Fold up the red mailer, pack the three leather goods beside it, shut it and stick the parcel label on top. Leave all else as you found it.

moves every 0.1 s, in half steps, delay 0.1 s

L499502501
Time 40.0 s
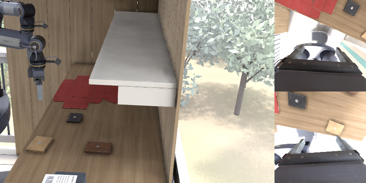C522 R397658614500600500529500404110e320587609 L364637693500600500529500404110e305585744

B502504498
R497502500 B506514492
B511528485
L497500506 B516540478
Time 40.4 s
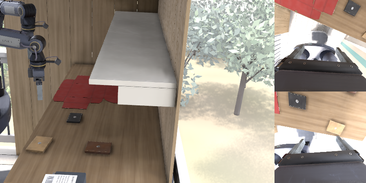C522 R396658617500600500526500403110e319587615 L365637697500600500526500403110e308585750

B519549473
B521553470
B521552471
B520547474
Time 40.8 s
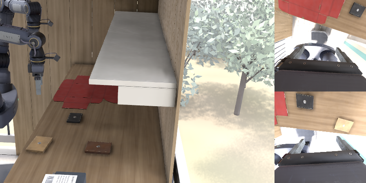C522 R392658633500600500518500402110e315587637 L368637715500600500518500402110e316585772

B517541477
R499500501 B512530483
B506517490
hold
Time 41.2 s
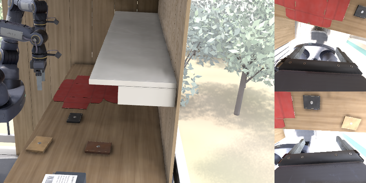C522 R391658642500600500512500401110e315587650 L372637726500600500512500401110e322585786

hold
hold
hold
hold
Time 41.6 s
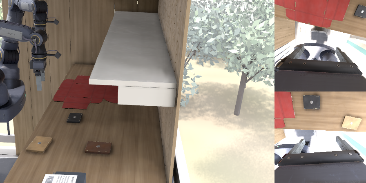C522 R391658642500600500512500401110e314587650 L371637725500600500512500401110e322585785

hold
R518516540507502501460 L530532506500504500460
R535530580516504501460 L561562510500508500460
R543536593517502502460 L573572512500508500460
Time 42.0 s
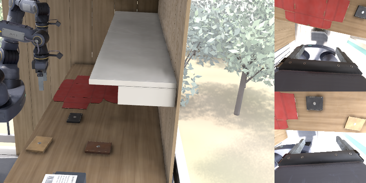C522 R395661651499600506511506401109e319587649 L378644726500600500509500400110e326586784

R539536592516502501500 L567570512500508500500
R540536596518504501460 L567576515500508500460
R540534593518504501460 L560578517499510499460
R541534591518504501460 L543576518499516499460
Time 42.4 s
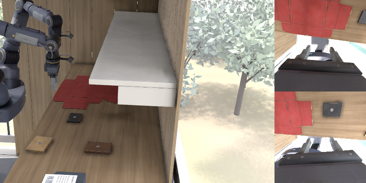C522 R405669671499598519508519402051e331589650 L393660729499600500502500400053e337589781

R540536593518504501460 L528572520500524497460
R541536594520504499463 L511560518501538499462
R540534593518504498500 L499546516500550500500
R539534592517504499500 L492538515500554500500
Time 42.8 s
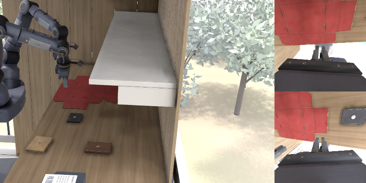C522 R414677691499595532505532405000e345592652 L397673733500600500475500403000e341592782

R540534593518504501500 L488538516499556499500
R541536594518504501500 L482538516499556499500
R541534591517504499500 L480536517500554500500
R540534593518504501500 L474536517500556500500
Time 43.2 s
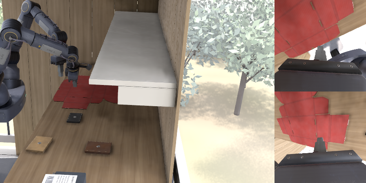C522 R423685712499590544502544410000e360598657 L394682736500600500437500422000e342592786

R540536590518504501500 L471538517500556500500
R539540592518504501500 L470538518500556500500
R534548585517504499500 L470536518500556500500
R522568565510502498500 L470536518500556500500
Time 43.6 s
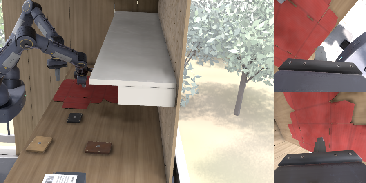C522 R432694732500583556499556417000e374608663 L388690740500600500410500456000e342593791

R509584546504500498500 L470538518500556500500
R503566524 L470536518500552500500
R500538506 L472532516500548500500
R499526499 L481520509500532500500
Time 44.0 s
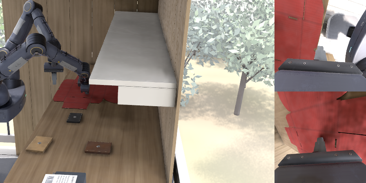C522 R434707738500582557500557418000e381615666 L382698744500600500400500495000e343594795

R497530497 L493510505500514500500
R498530496
hold
hold
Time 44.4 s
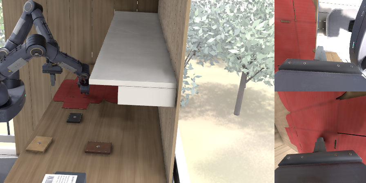C522 R434707738501581558500558419000e382616665 L381699745500600500400500501000e343594795

L505534494
L509562490
L507550493
L504522498
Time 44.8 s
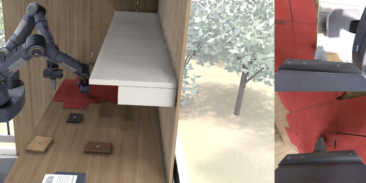C522 R434707738501581559500559419000e382616665 L382708743500600500400500501000e350598792

L511506499
L518502501
L514494502
L516486501
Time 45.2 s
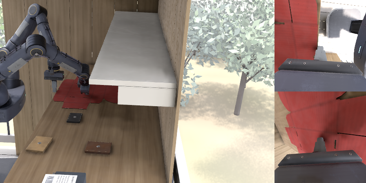C522 R434707738501581559500559419000e382616665 L383708743498600500400498501000e351599792

L518474501
R497528497 L517462502
L514464502
L521462500499502499500
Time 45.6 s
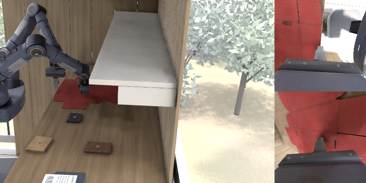C522 R434707738501581559500559419000e382616665 L387701743500600500400500501000e348597793

L528462499493502499500
L535462500484500499500
L545468501475498501500
L551476500467500500500
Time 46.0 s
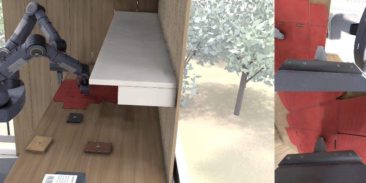C522 R434707738501581559500559419000e382616665 L394693743500599488400500501000e347597799

L554488500465500500500
L554500500463500499500
L552512499463500499500
L550522499465500500500
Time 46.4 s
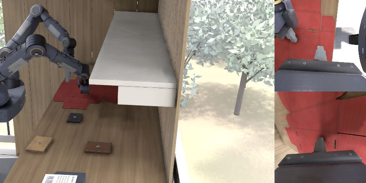C522 R434707738501581559500559419000e382616665 L406692743500592462400500501000e351604809

L545528501469500502500
L540532501476500500500
L523522502487500499500
hold
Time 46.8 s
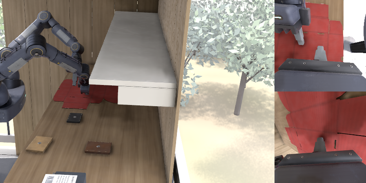C522 R434707738501581559500559419000e382616665 L414698743499584446400500502000e358614816

L500502500
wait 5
L499502499
hold
hold
hold
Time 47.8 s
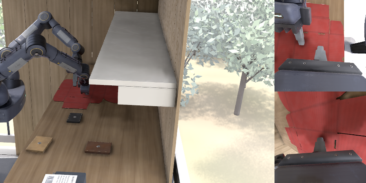C522 R434707738501581559500559419000e382616665 L414698743499584446400500501000e358614816

R503528497 L470504503514500499500
R508528497 L441504506530500500500
R513528498 L431502505538500500500
R518528498 L432504506538500500500
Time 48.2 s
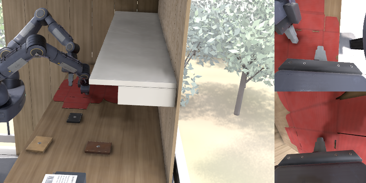C522 R434707738500581558499558419000e382616666 L403698744500593462400500501000e352605809

R520528496 L431504505538500500500
R520528496 L434504508537500501500
R513528495 L437504507537500501500
R507528495 L445504507533500500500
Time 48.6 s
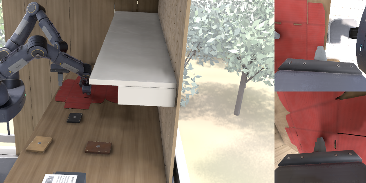C522 R436707738499581558500558419000e383617666 L388698745500599489400501501000e345596798

L462502503521500500500
R506528497 L483502501510500501500
hold
hold
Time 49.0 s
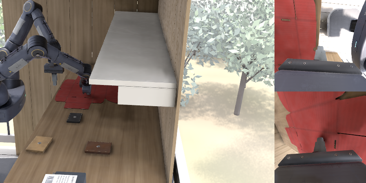C522 R436707738499581559500559419000e383617666 L383698746501600500400501501000e343594794

hold
L500502500
L501508499
R503528497 L506536484500498500500
R501528496 L510562474
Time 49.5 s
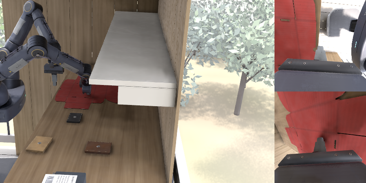C522 R436707738500581558500558419000e383617666 L384701744501600500400501501000e346595793

R498528496 L507554480500498500500
L505528494
L511510499
L518506501500500500500
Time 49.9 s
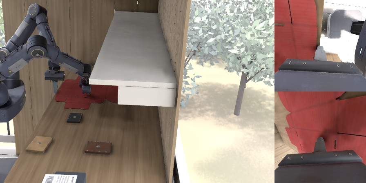C522 R436707738500581559500559419000e383617666 L385708742500600500400500500000e351598789

hold
hold
L511504502
L513504501
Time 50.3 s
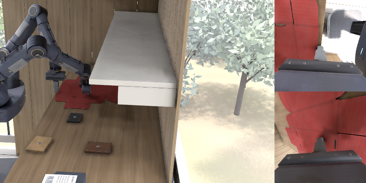C522 R436707738501581559500559419000e383617666 L386708742499600500400499500000e352599789

hold
hold
L511496502
L510488501
L511478499
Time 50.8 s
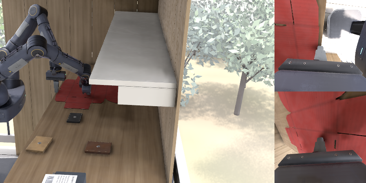C522 R436707738501581559500559419000e383617666 L386708742499600500400499500000e352599790

L514470499
L520462499
L525456499497500497500
L535456500491500498500
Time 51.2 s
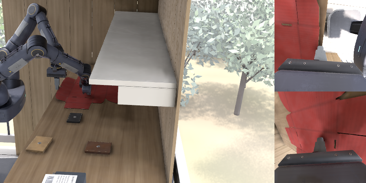C522 R436707738501581559500559419000e383617666 L388701742499600500400499500000e349597791

L545458501484500497500
L554468500474500496500
L561478501466500496500
L565490500463500496500
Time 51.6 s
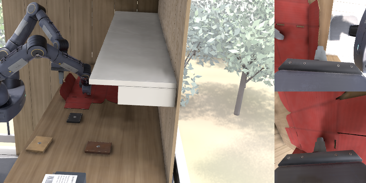C522 R436707738501581559500559419000e383617666 L396692742499599486400499500000e348598799

L564502501462500498500
L558514501462500498500
L554522503462500498500
L550530502469498499500
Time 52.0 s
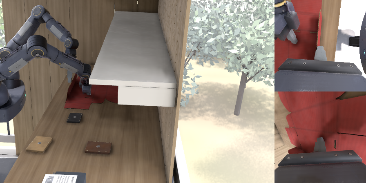C522 R436707738501581559500559419000e383617666 L409693742499591459400500500000e354607810

L544534502474498498500
L526524502
L510512501496500499500
L504508501
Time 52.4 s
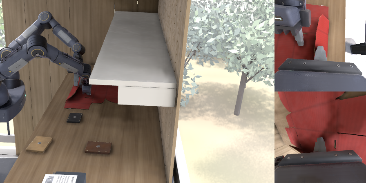C522 R436707738501581559500559419000e383617666 L416697742500584446400500500000e359614814

hold
hold
hold
hold
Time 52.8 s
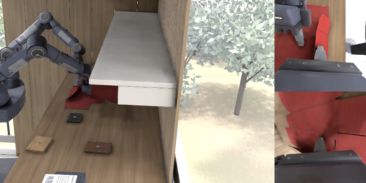C522 R436707738501581559500559419000e383617666 L416697742500584445400500500000e359614814

hold
hold
L487488523510478507500
L470472545520458513500
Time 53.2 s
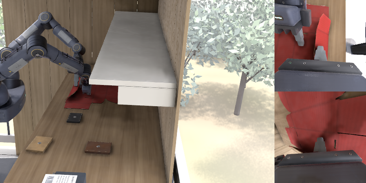C522 R436707738501581559500559419000e383617666 L415697742500584446400499498000e356612814

L461466561520450513500
L458468562518448510500
L455470565516446509500
L454474569516446509500
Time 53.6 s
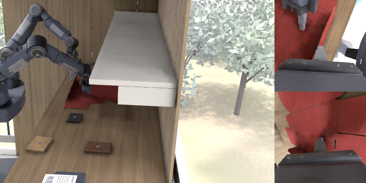C522 R436707738501581559500559419000e383617666 L407690755511591461409493460000e338597811

L450486573512446508500
L448498572512446505500
L444508574510446504500
L444516574509446502500
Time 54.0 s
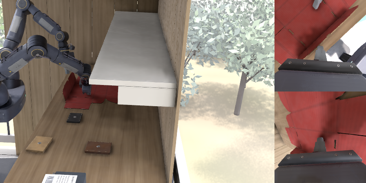C522 R436707738501581559500559419000e383617666 L396687771520595476434495425000e320590809

L451526575507444501500
L461536573508444500500
L481554569508444500500
L507568561507448501500
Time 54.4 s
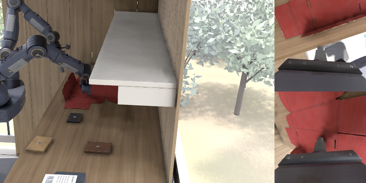C522 R436707738501581559500559419000e383617666 L386693787527596491470500405000e313588808

L544562540501456501500
L574544516497468500500
L587524506
L586508500500496500500
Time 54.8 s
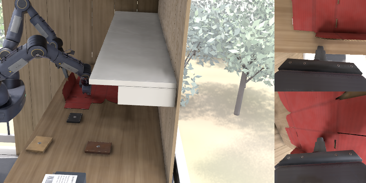C522 R436707738501581559500559419000e383617666 L397705794527596500499500400000e331593807

L572502495
L557502487e541520499
L550500478
L545500468
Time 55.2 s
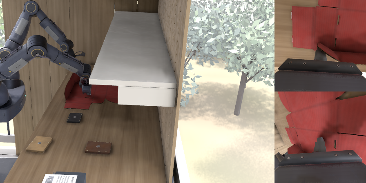C522 R436707738501581559500559419000e383617666 L412705793527596500499500400000e341597807

L536502457
L523502451
L509502449
L499502448
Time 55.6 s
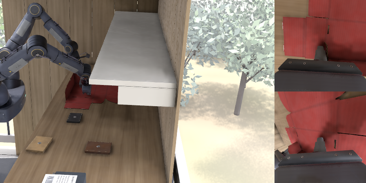C522 R436707738501581559500559419000e383617666 L419705783527596500499500400000e347598801

L486502447
L475502450
L464502459
L459502471
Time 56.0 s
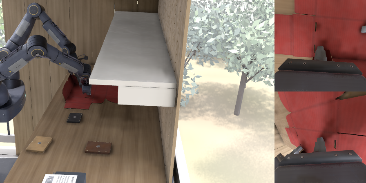C522 R436707738501581559500559419000e383617666 L415705772528596500499500400000e346596796

L474502484
L491500495
hold
hold
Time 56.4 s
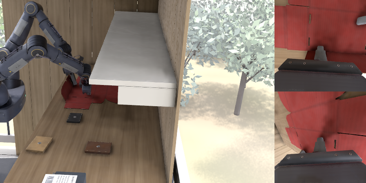C522 R436707738501581559500559419000e383617666 L410705769528596500499500400000e344595795

L538500505499500507500
L578498512499500513500
L596496514501500514500
L589494515501500514500
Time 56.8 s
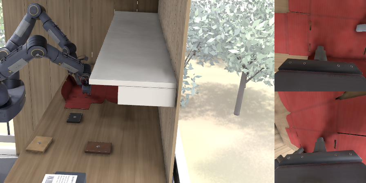C522 R436707738501581559500559419000e383617666 L421704771522598500499500400000e354601796

L582496531501500514500
L575498552501500514500
L560498565501500511500
L549498577499500510500
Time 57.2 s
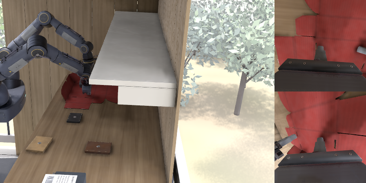C522 R436707738501581559500559419000e383617666 L439703779510599500499500400000e365613798

L544500583499498510500
L542504584500498508500
L536518570500500508500
L527532557502500507500
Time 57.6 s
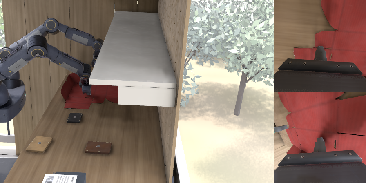C522 R436707738501581559500559419000e383617666 L448703797502600500500500400000e373626802

L517530532
L508518510
L501508490
L498502482500500500500
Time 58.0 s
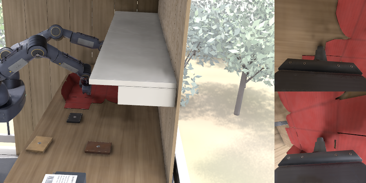C522 R436707738501581559500559419000e383617666 L451708802500600500500500400000e376631802

L499496483
L500488492
L501480493
L501474490
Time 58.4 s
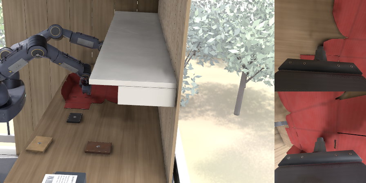C522 R436707738501581559500559419000e383617666 L451706800500600500500500400000e375629801

L502466483
L502460474
L501460466
L501466457
